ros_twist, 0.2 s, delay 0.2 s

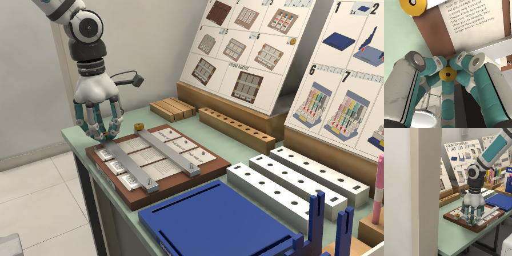R 423 5 50, 0 0 -100, -97 -25 0, 19, tips 0 -17 146, 16 -5 147, 10 15 146, -11 15 146, -17 -5 146. Base. Camera 205 -822 392, 45 81 -39, 85 -52 -9

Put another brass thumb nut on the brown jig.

twist: {linear: {x: 0.000, y: 0.000, z: 0.002}, angular: {x: 0.00, y: 0.00, z: 1.07}}
gripper: {position: 0.022}
thumb: {thumb_x: 0.000, thumb_y: 0.000, thumb_z: 0.000}
index: {index_x: 0.000, index_y: 0.000, index_z: 0.000}
middle: {middle_x: 0.007, middle_y: -0.001, middle_z: 0.001}
ring: {ring_x: 0.000, ring_y: 0.000, ring_z: 0.000}
little: {little_x: 0.000, little_y: 0.000, little_z: 0.000}
cmd_vel: {linear: {x: 0.000, y: 0.000}, angular: {z: 0.00}}
